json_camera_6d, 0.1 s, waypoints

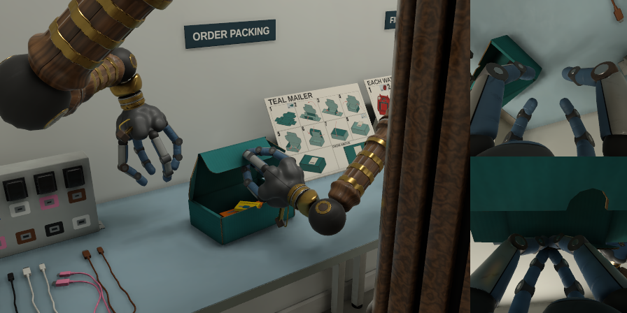R 40 10 1187, -57 -44 69, -51 -46 -72, 9, tips 0 -12 179, 11 -1 179, -5 16 178, -16 6 181. L -197 38 1150, 26 89 37, -78 42 -47, 70, tips 0 45 179, 45 0 179, 0 -45 179, -45 0 179. Base. Camera 590, -4 -94 -34
{"right": {"position": [0.040, 0.010, 1.187], "rotation": [-0.636, 0.771, -0.041, -0.515, -0.463, -0.721], "gripper": 0.009, "thumb": [0.000, -0.012, 0.179], "index": [0.011, -0.001, 0.179], "middle": [-0.005, 0.016, 0.178], "ring": [-0.016, 0.006, 0.181]}, "left": {"position": [-0.197, 0.038, 1.150], "rotation": [0.574, 0.162, -0.802, -0.776, 0.421, -0.470], "gripper": 0.070, "thumb": [0.000, 0.045, 0.179], "index": [0.045, 0.000, 0.179], "middle": [0.000, -0.045, 0.179], "ring": [-0.045, 0.000, 0.179]}, "base": [0.000, 0.000, 0.000]}

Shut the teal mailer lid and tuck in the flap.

{"right": {"position": [0.040, 0.010, 1.188], "rotation": [-0.589, 0.803, -0.085, -0.568, -0.487, -0.663], "gripper": 0.000, "thumb": [0.000, -0.003, 0.173], "index": [-0.004, 0.000, 0.170], "middle": [0.001, 0.000, 0.170], "ring": [0.005, 0.000, 0.169]}, "left": {"position": [-0.198, 0.039, 1.150], "rotation": [0.575, 0.168, -0.801, -0.777, 0.419, -0.470], "gripper": 0.070, "thumb": [0.000, 0.044, 0.179], "index": [0.045, 0.000, 0.179], "middle": [0.000, -0.044, 0.179], "ring": [-0.044, 0.000, 0.179]}, "base": [-0.001, 0.000, 0.000]}
